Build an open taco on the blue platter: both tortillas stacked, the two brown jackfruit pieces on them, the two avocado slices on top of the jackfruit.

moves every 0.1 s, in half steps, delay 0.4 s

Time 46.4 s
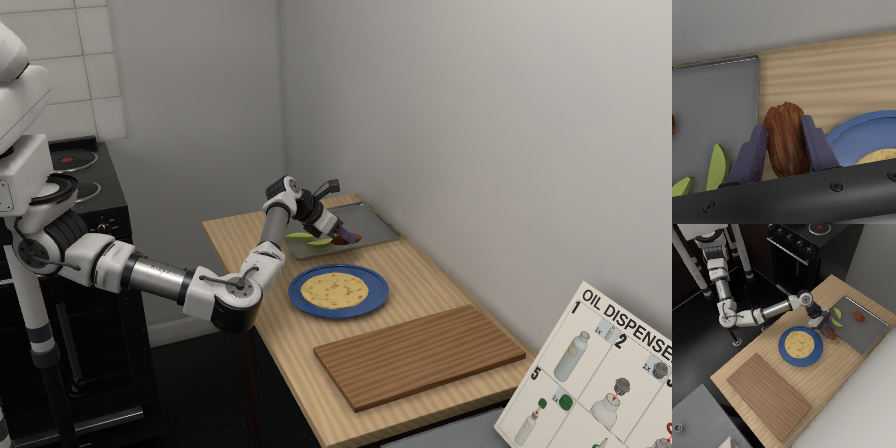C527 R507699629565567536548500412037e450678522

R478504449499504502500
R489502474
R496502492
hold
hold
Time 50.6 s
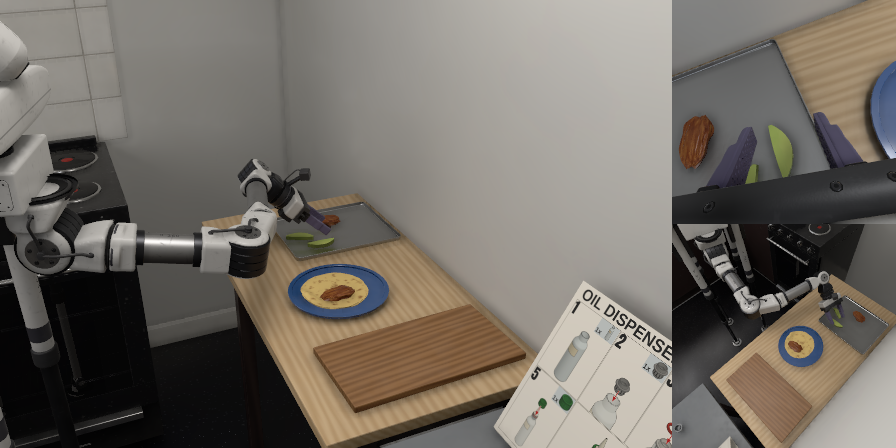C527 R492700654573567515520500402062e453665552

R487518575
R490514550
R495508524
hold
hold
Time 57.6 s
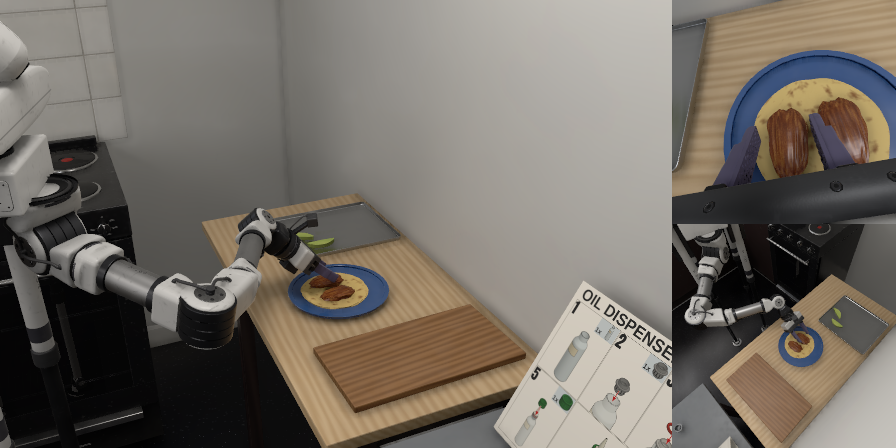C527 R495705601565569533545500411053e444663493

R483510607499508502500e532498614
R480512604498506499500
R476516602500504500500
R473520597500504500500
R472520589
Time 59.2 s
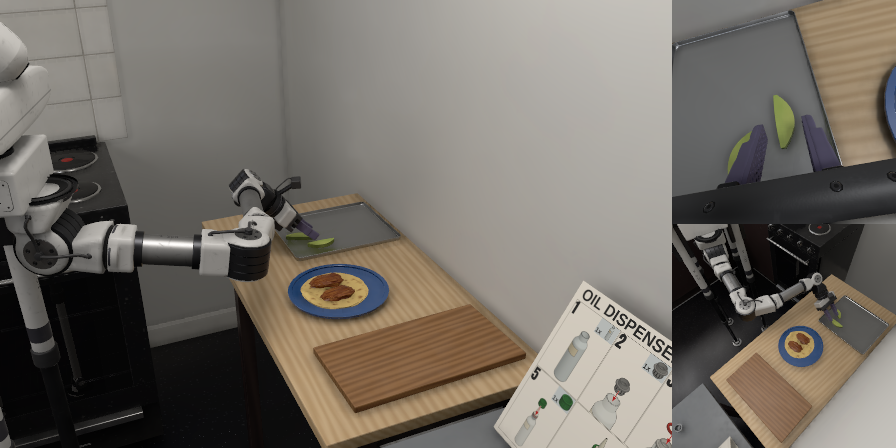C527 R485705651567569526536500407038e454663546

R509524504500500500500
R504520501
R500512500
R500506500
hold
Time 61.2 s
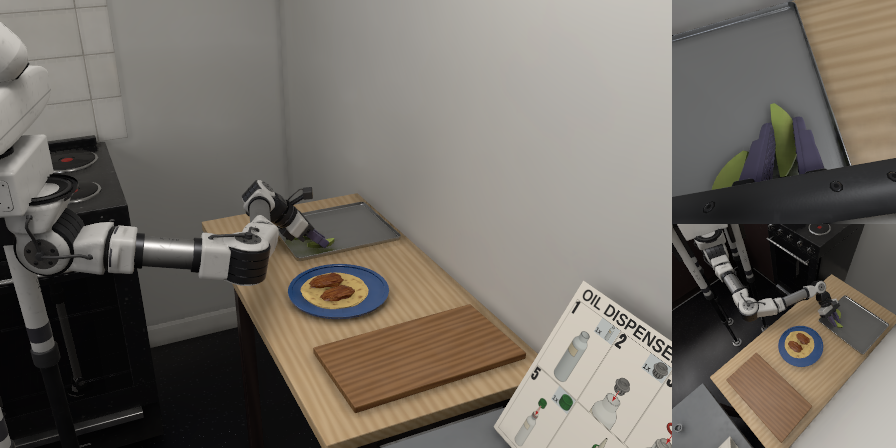C527 R492713654568569526536500407020e453667549

R500472413499496502500
R500492400
R501500398499496502500
R501504398500496503500
R501506398500496503500
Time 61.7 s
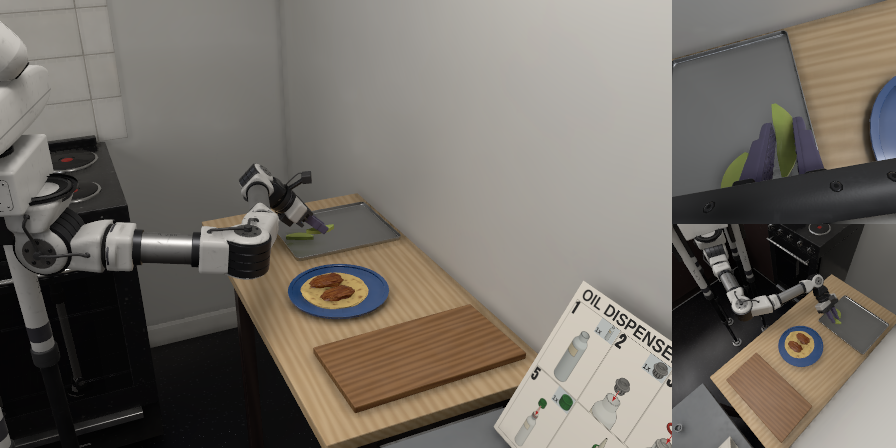C527 R491699646567569527537500407020e455660541

R498506402
R498504412499498502500
R499502432499498502500e474492431
R501502451499498502500
R501502476
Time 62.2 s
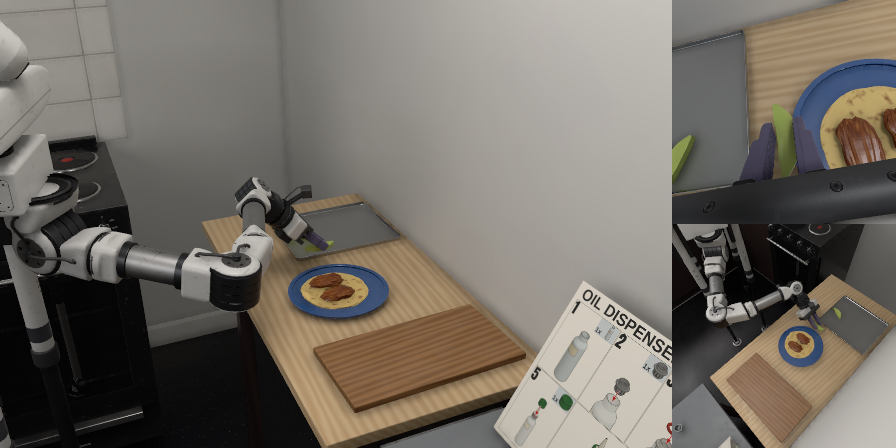C527 R491699620565570529540501408020e453660513

hold
hold
hold
R509502484
R522504467
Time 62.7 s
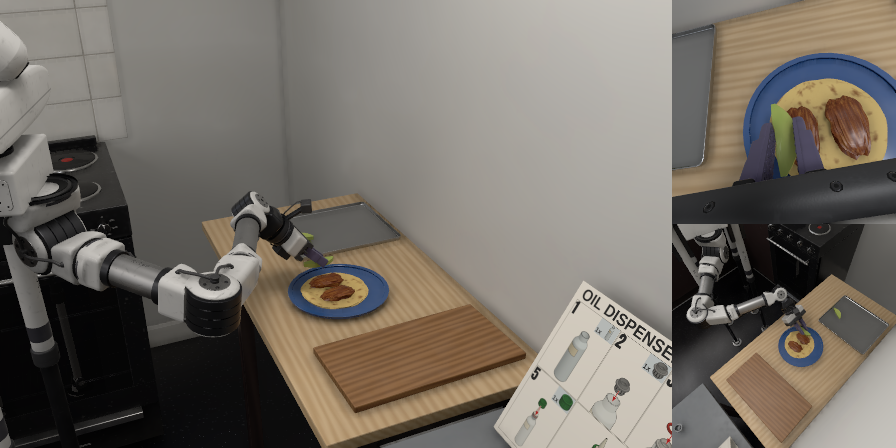C527 R491700604564571530542500409020e447660496

R533504449
R537506440
R536508442
R530514453
R519522472
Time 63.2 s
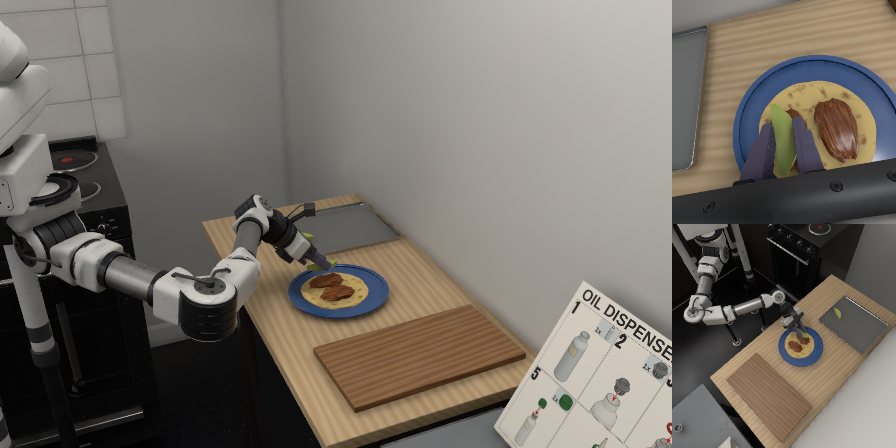C527 R494700599564571529541500409020e445660494

R507528488
R502524497
R500516500500500500515
R500508500
hold
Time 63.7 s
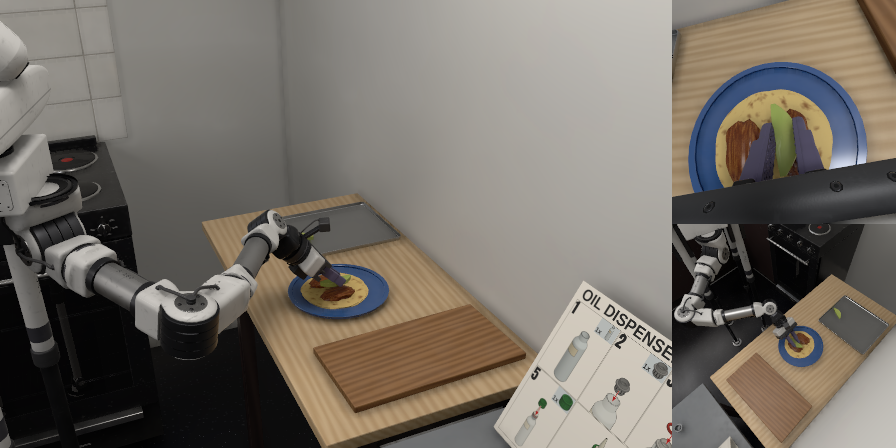C527 R501704588564571530541500409020e439661484

hold
hold
hold
hold
hold
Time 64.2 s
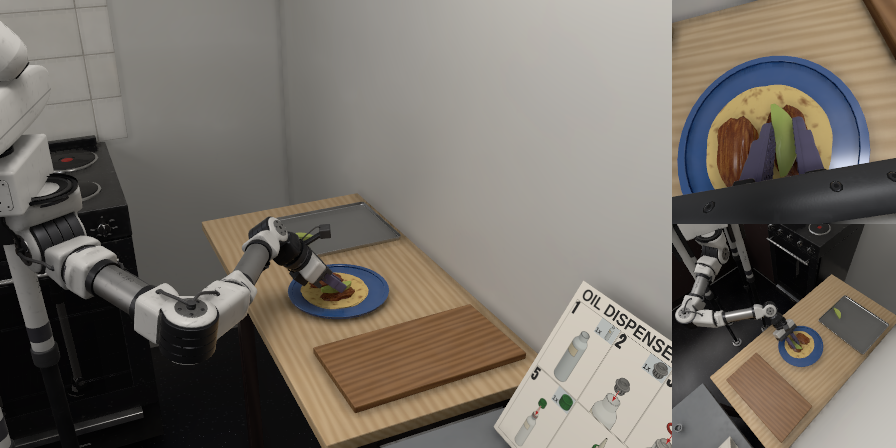C527 R502707587564571529541500409024e438664484

R500480500
R499460502500500500503e506472502
R494448515500504500500e516464515
R488450533500508500500
R477472560500512500500
R469494582498518499500
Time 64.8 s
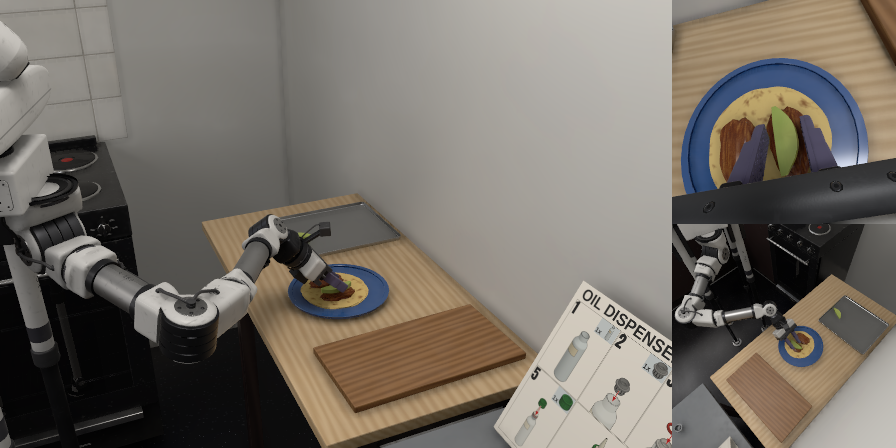C527 R502704587564571529541500409035e438663484

R464506593498522499500
R462506594500522497500
R462506594501520498500
R462508594500520500500e529502626
R462508594500522500500e521492630
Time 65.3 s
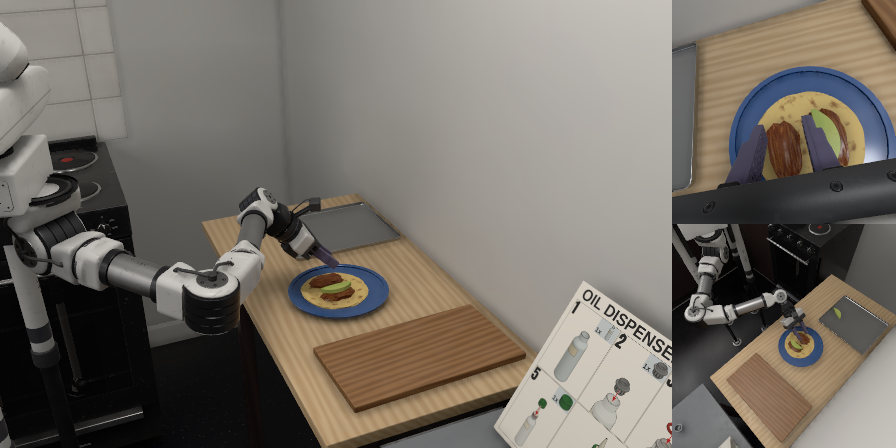C527 R496697601567571522532500405038e446658496

R461508593498522499500e512474631
R461508593500520497500e503456634
R461508593500518497500e493458627
R461512593500516500500e483466624
R459514592500512500500e474476615
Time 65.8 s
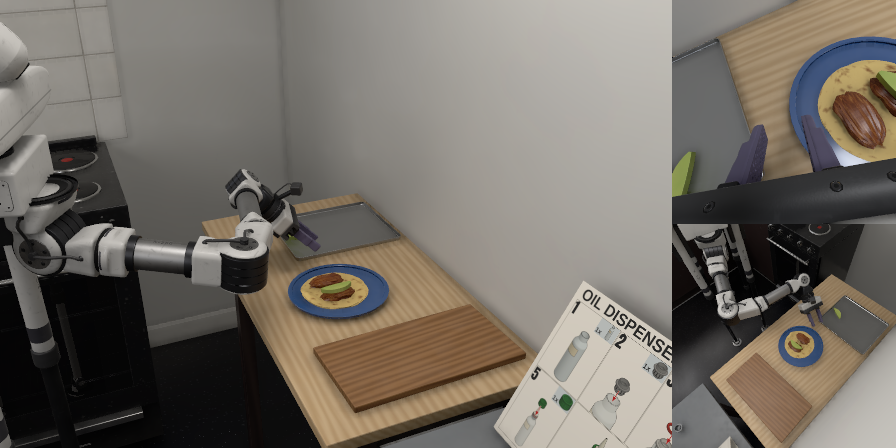C527 R486699626570570509512500401038e455659528

R459516589500508500500e469494602
R459516582
R468518563500502500500
R478512543
R489506522
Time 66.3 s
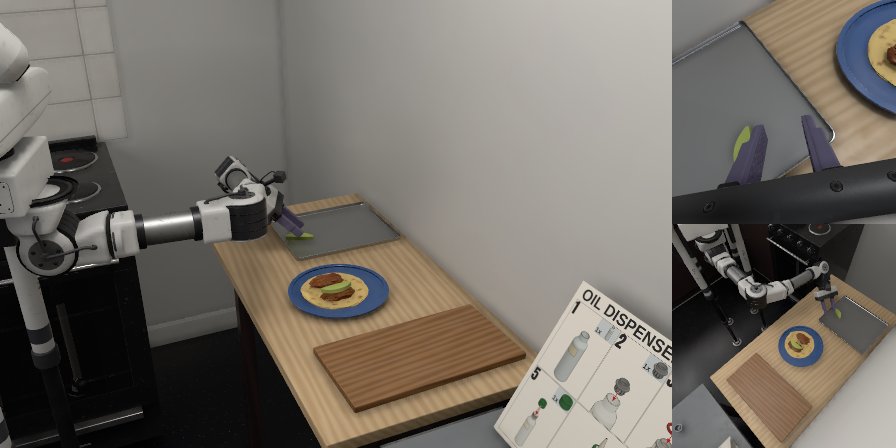C527 R476701651572569498498500400038e453650561

hold
R500500500
hold
R503502500
R513508502
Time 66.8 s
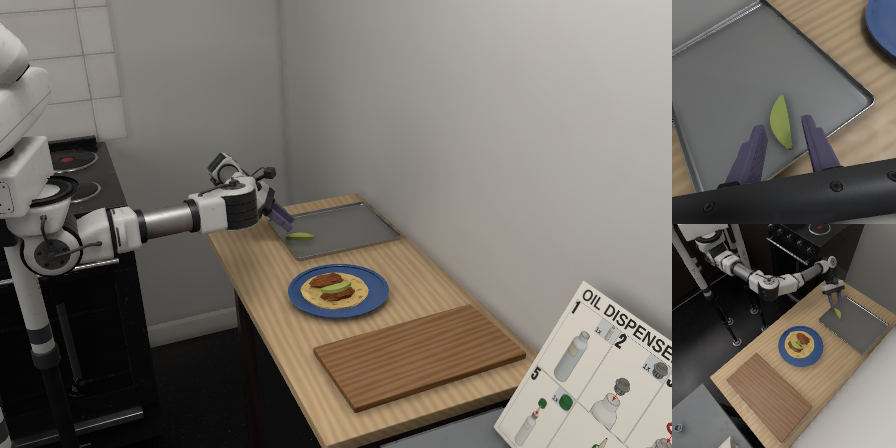C527 R469704663572570497496500400038e446652578

R525516504500502500500
R531524505500504500500
R530526507500504500500
R521528506
R509526502
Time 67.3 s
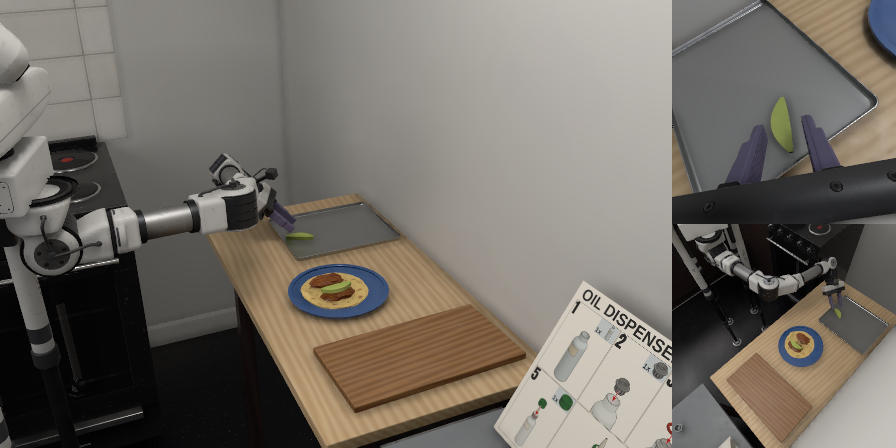C527 R471706663572570497496500400038e446652577

R503518500
R500512500
hold
hold
R500502500500500500480
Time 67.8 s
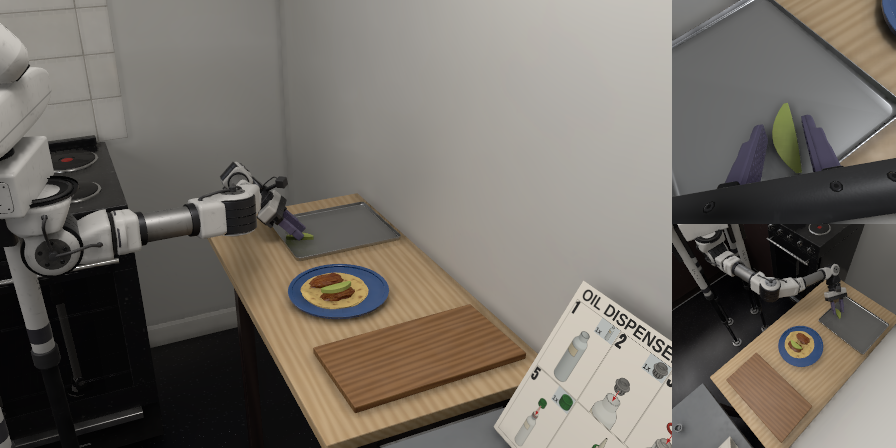C527 R477712664572570495494500400038e445656579

hold
hold
hold
hold
hold
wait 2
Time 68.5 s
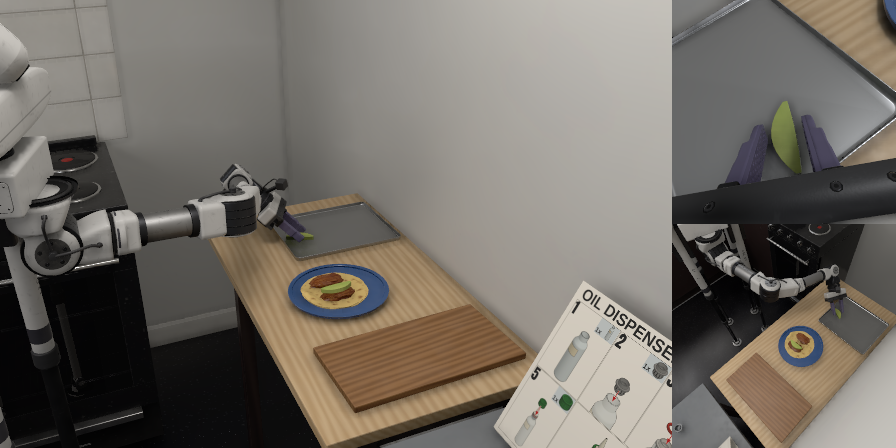C527 R477713664572569496494500400038e445657579

R500482500
R500462497
R504438485500496500500
R508428466500490500500
R513444440500482500500
R515470419500476503500
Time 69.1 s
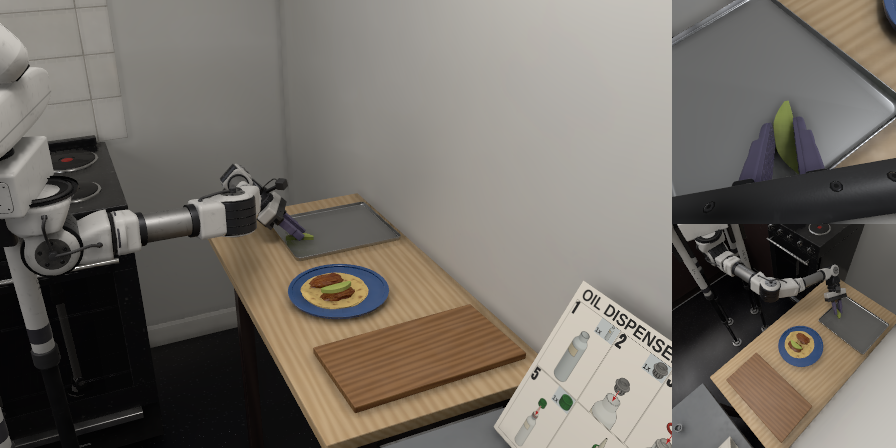C527 R477712664572569496494500400021e445656579

R519492407500472503500
R518500406500472503500
R516504405499472502500
R516504405499472502500
R515506409499472502500
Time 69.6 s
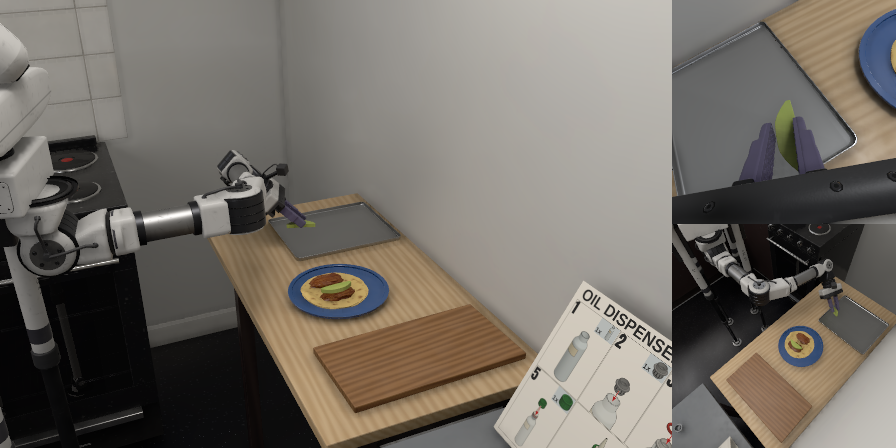C527 R479698653572570504506500400021e452648562

R514504418500474503500
R511502436500480503500e484486408
R508502456499488502500
R504502478500494500500
R502502494500498500500
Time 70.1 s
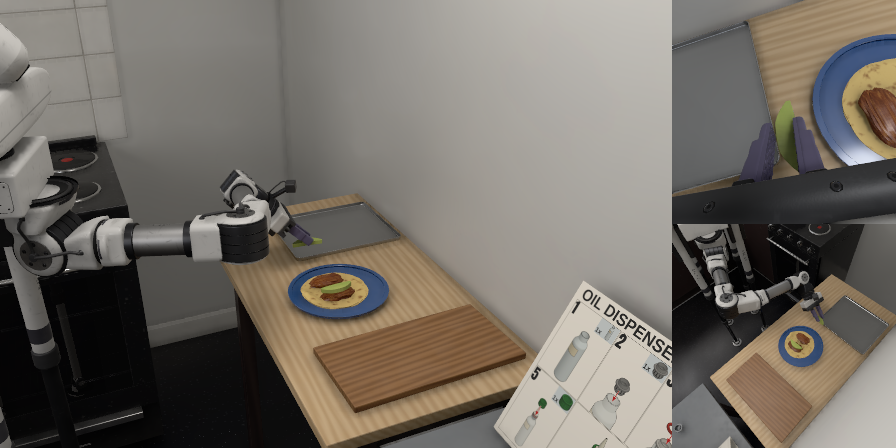C527 R483699628567570522531500405021e456645527

R500500500
hold
R502500497
R509502484
R521504468
